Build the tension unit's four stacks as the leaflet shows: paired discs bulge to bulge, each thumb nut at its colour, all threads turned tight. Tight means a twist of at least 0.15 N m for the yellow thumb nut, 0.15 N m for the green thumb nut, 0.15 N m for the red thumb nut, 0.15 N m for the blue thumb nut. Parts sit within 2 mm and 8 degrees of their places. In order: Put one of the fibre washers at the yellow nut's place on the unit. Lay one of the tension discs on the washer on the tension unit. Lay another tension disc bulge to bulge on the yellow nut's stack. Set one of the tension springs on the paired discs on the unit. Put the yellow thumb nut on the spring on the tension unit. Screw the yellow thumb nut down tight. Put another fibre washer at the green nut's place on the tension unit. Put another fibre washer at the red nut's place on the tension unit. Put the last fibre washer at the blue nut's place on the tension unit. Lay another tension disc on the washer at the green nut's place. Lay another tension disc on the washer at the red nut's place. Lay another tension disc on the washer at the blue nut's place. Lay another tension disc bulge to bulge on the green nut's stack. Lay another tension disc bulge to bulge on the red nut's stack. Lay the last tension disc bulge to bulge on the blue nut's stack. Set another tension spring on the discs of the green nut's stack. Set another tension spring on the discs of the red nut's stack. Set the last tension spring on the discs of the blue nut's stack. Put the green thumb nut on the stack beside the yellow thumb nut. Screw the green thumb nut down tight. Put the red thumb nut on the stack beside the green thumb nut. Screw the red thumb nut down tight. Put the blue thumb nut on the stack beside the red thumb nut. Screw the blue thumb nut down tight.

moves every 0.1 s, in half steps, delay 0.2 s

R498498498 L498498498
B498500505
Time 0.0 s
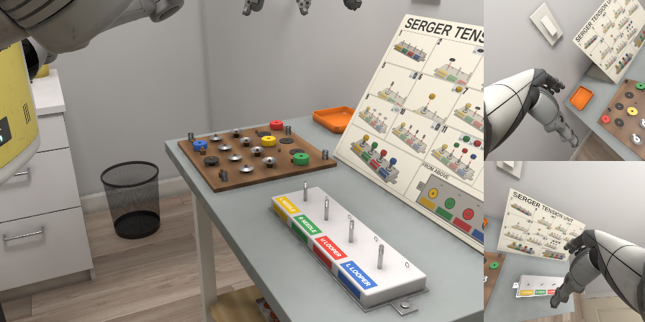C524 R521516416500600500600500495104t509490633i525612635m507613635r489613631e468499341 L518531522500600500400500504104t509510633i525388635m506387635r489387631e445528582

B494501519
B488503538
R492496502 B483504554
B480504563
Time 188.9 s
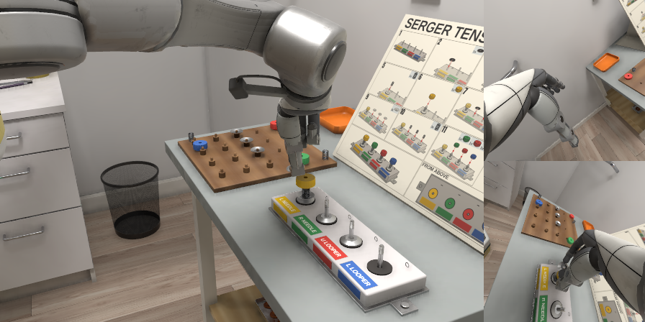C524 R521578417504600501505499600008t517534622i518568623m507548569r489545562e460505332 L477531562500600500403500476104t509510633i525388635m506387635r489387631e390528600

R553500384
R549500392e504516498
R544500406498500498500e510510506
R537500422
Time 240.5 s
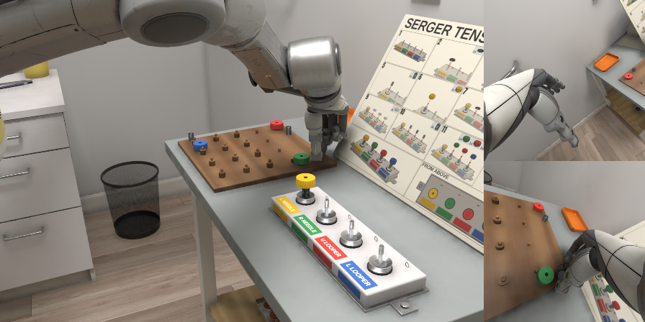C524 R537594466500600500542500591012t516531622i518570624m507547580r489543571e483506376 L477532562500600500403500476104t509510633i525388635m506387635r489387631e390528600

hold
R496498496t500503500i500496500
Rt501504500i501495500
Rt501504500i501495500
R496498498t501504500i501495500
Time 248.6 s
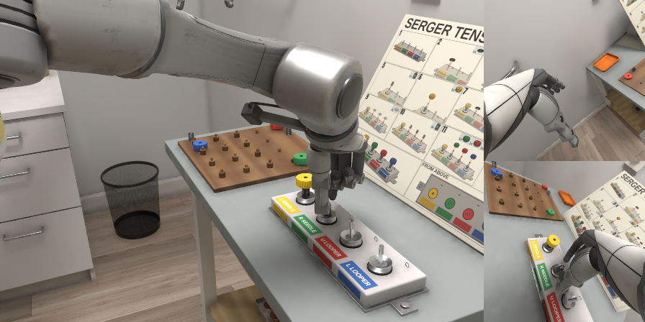C524 R530584404500600500544500590011t517531622i518571624m507547580r489543571e456505329 L477531562500600500403500476104t509510633i525388635m506387635r489387631e391528600

R495476572e528480539
R493492602500502500500e543478558
R491502619e551480572
R490506629500502500500
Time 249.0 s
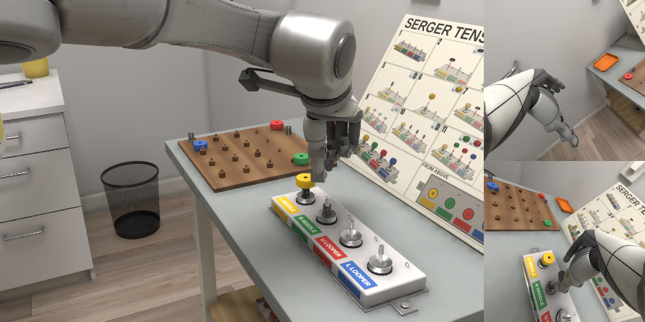C524 R530577414500600500545500589011t517531622i518571624m507547580r489544571e458501332 L477531562500600500403500476104t509510633i525388635m506387635r489387631e391528600

R488508629500504498500
R488510631e550492592
R488512631502502498500e550500600
R490514631502502500500e547506604
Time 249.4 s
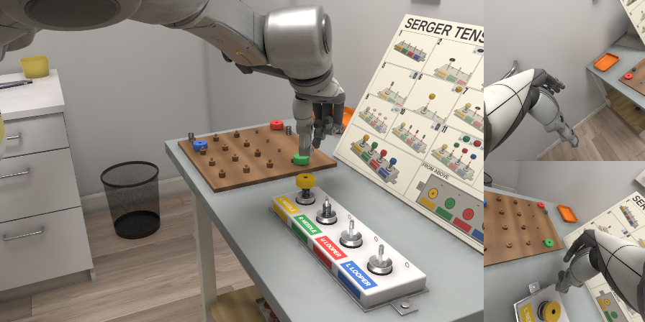C524 R528578440500600499547501588011t517531622i518571624m507547580r489544571e468497348 L477532562500600500403500476104t509510633i525388635m506387635r489387631e391528600

R490514631502504498500e543512606
R490514631e539518608
R490514629502502498500e533522611
R491516619502502500500e527528605
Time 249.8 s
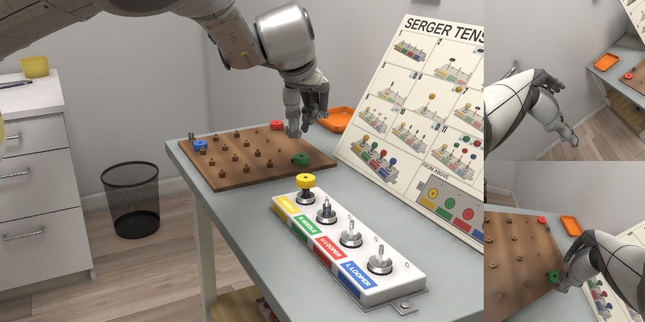C524 R526581467500600499549501587011t517531622i518571624m507547580r489544571e477497368 L477532562500600500403500476104t509510633i525388635m506387635r489387631e391528600

R493514608502504498500e518526597
R494512590
R495512572
R496516544
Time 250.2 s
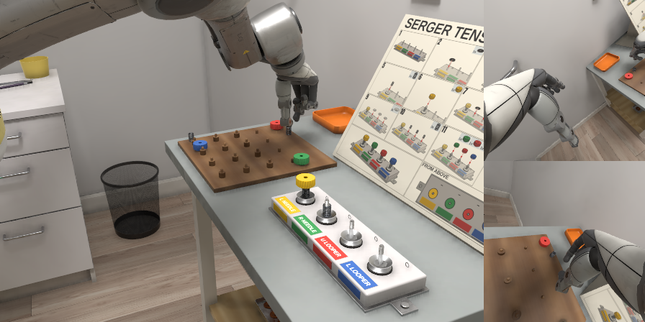C524 R525585491500600499550501587011t517531622i518571624m507547580r489544571e483501389 L477532563500600500403500476104t509510633i525388635m506387635r489387631e390528600

R497518522
R498514504
hold
R500498498
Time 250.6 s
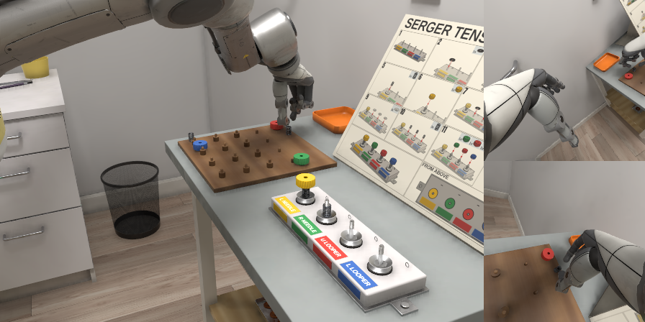C524 R524588500500600500550500586011t517531622i518571624m507547580r489544571e484505399 L477532563500600500403500476104t509510633i525388635m506387635r489387631e391528600

L498498498
hold
hold
hold
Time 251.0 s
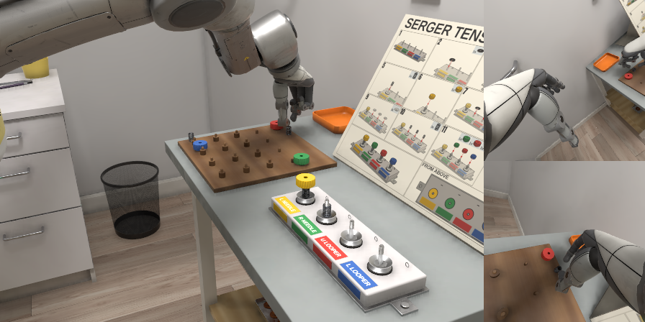C524 R525589500500600500550500586011t517531622i518571624m507547580r489544571e484506399 L477532563500600500403500476104t509510633i525388635m506387635r489387631e390528600

hold
R498500496
R498500494
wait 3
R496508498
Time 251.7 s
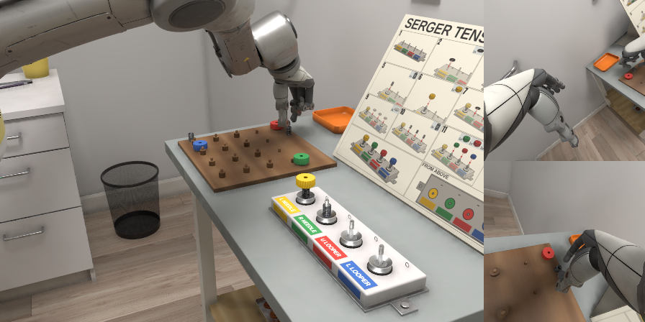C524 R525589500501600500550500586011t517531622i518571624m507547580r489544571e484506399 L477532563500600500403500476104t509510633i525388635m506387635r489387631e391528600

R496518498500502502500
R496522498
R498518498
R498510498
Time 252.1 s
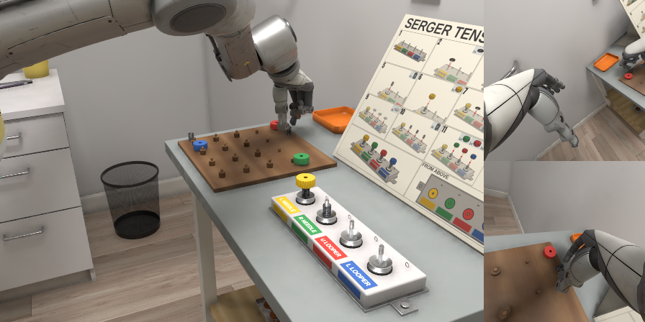C524 R524591500500600500551500586011t517531622i518571624m507547580r489544571e485507399 L477532563500600500403500476104t509510633i525388635m506387635r489387631e391528600

R498504498
hold
hold
hold
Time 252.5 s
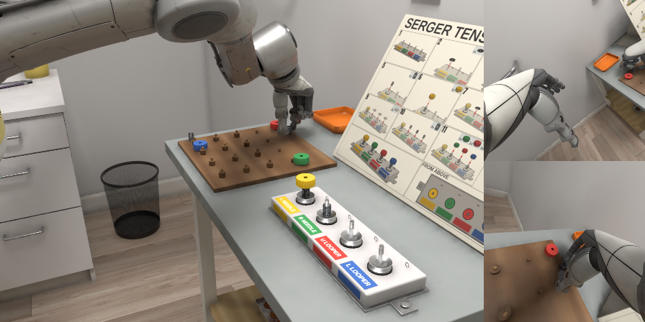C524 R524594500500600500551500586011t517531622i518571624m507547580r489544571e485509399 L477532562500600500403500476104t509510633i525388635m506387635r489387631e391528600

R496498498t500503500i500496500
R494498500t501505500i501495500
Ri501494500e498498508
Rt501505500i501494500
Rt501505500i501494500
Ri501494499
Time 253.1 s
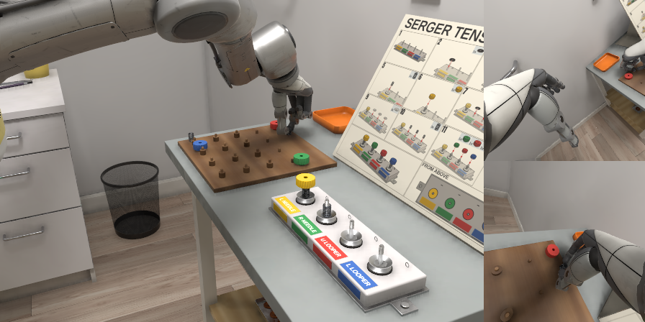C524 R524594500499600500551500586005t517535622i519566624m507547580r489544571e485509400 L477532562500600500403500476104t509510633i525388635m506387635r489387631e391528600

Rt500501499i500497498m500500499
Rt500504498i500495497m500500497r500500497
Rm500500496
Rt501506499r500500497
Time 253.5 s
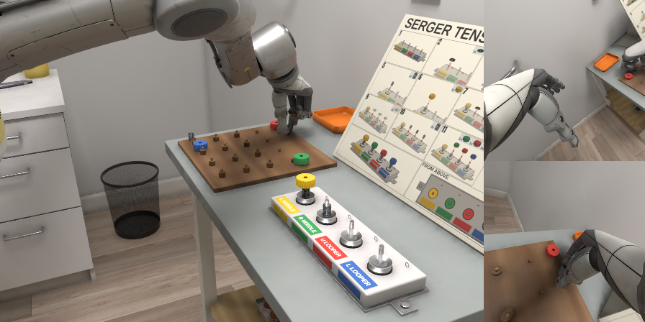C524 R524594500500600500551500586001t517537623i519562624m507547580r489544571e485509400 L477532563500600500403500476104t509510633i525388635m506387635r489387631e391528600

Rm500500497r500500497
R498490498t500505499m500500497r500500497
R498482498
R498474498t500505498i501495498m500500497r500501497
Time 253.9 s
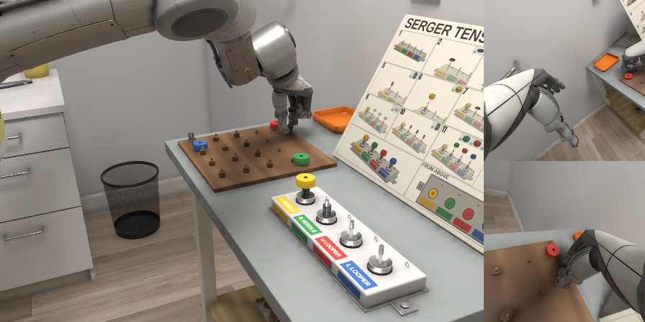C524 R524594500500600500551500586000t518538622i519562624m507547576r489544568e485509400 L477532563500600500403500476104t509510633i525388635m506387635r489387631e391528600

R498472494
R499466478m500500497r500501498
R502462458
R507466428t500504499m500501498r500501499e491472442
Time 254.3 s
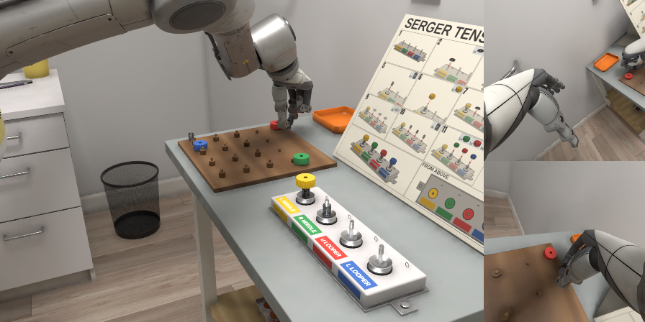C524 R524589500500600500551500586000t518538622i519562624m507547572r489544563e484506399 L477532563500600500403500476104t509510633i525388635m506387635r489387631e391528600

R508478404e489474424
R511482383e486482407
R512482371e480484399
R512482365500502500500e471482397
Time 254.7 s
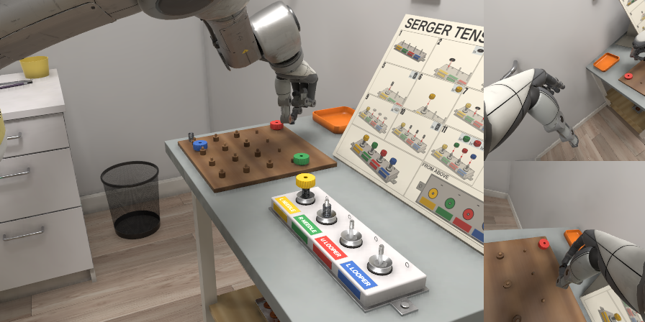C524 R525583487500600500551500586000t518538622i519562624m507548570r489545562e482500388 L477532563500600500403500476104t509510633i525388635m506387635r489387631e391528600

R512482365e466484401
R512482365e462490404
R512484363e460496408
R512488363498502502500e458502412
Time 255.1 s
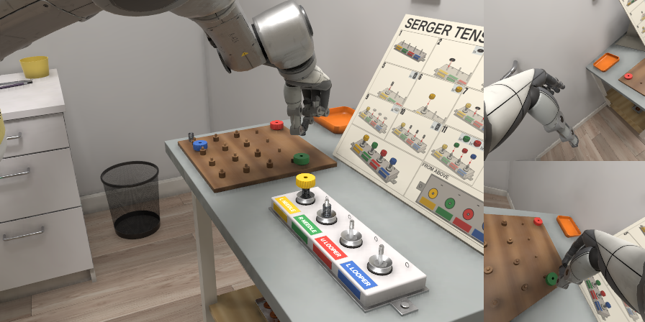C524 R528580461501600501552499586000t518538622i519562624m507548570r489546562e476497366 L477532562500600500403500476104t509510633i525388635m506387635r489387631e390528600

R512490365e456508416
R512494365e455512422
R514496363e455518426
R514498365e455522432
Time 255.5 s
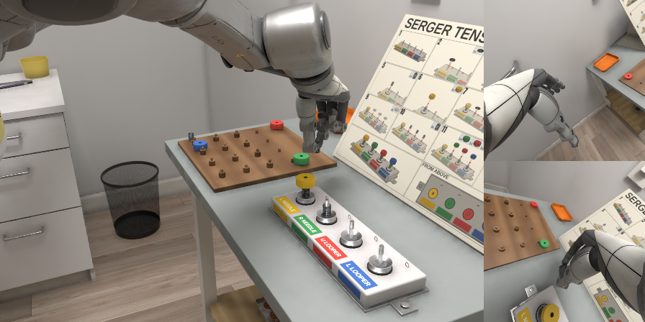C524 R531577434500600501553499585000t518538622i519562624m507548570r489546562e467496346 L477531562500600500403500476104t509510633i525388635m506387635r489387631e390528600

R512498371e457520442
R511500383500502500500e464518454
R510500399
R507504422
